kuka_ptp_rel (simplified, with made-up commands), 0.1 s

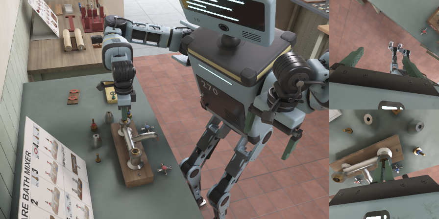R joints 127 41 -100 112 -83 84 -82, 459 -170 129, 0 1 -100, -48 -88 -1, 7. L joints 25 122 28 119 131 -95 39, 338 351 342, 0 0 -100, 0 -100 0, 110. Torso joints 420. Base. Camera 900 587 850, -51 -60 -62, -79 62 5

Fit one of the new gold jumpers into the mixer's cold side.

R: PTP_REL {A1 -0.03, A2 0.01, A3 -0.04, A4 0.03, A5 -0.10, A6 -0.05, A7 0.03}
R: GRIP(23.6)
